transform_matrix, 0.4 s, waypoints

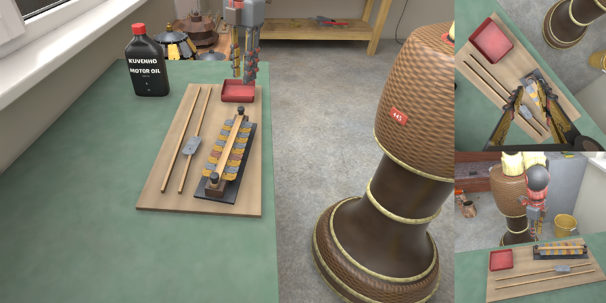R 609 -158 187, 0 0 -100, -52 86 0, 33. Camera 824 507 504, -18 -74 -65, -97 26 -2
matrix: -0.857 -0.515 -0.004 0.609 -0.515 0.857 0.004 -0.158 0.001 0.005 -1.000 0.187; gripper: 0.033

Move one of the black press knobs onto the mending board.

matrix: -0.857 -0.515 -0.004 0.617 -0.515 0.857 0.002 -0.151 0.002 0.004 -1.000 0.099
